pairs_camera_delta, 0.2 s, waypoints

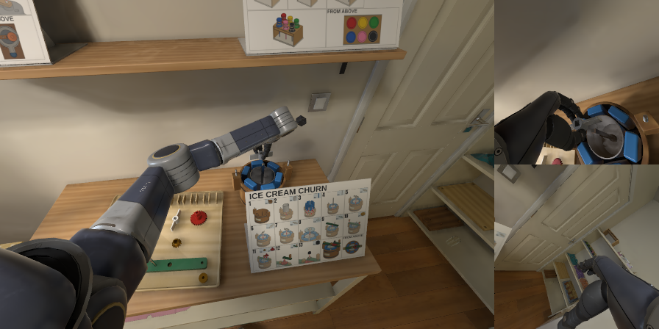R 475 147 306, 39 54 74, 53 -79 30, 96, tips 15 -12 123, 21 106 124, 4 106 125, -13 107 122, -28 104 102. L 54 -40 758, 0 72 69, 47 61 -63, 16, tips 15 -31 124, 24 -63 125, 6 -61 125, -11 -43 56, -22 -42 51. Base. Camera 1598, 0 -72 -69

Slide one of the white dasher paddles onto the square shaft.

R: position x=+0 y=+0 z=+0 rotation rx=-0.1 ry=+0.0 rz=+0.0 | L: position x=+4 y=+9 z=+5 rotation rx=+0.5 ry=+3.9 rz=+4.6 grip=-15 thumb thumb_x=+1 thumb_y=-10 thumb_z=-3 index index_x=-1 index_y=+5 index_z=-1 middle middle_x=+0 middle_y=+6 middle_z=-3 ring ring_x=+0 ring_y=+0 ring_z=+0 little little_x=+1 little_y=+1 little_z=+0 | base forward=+0 left=+0 turn_left=+0.0
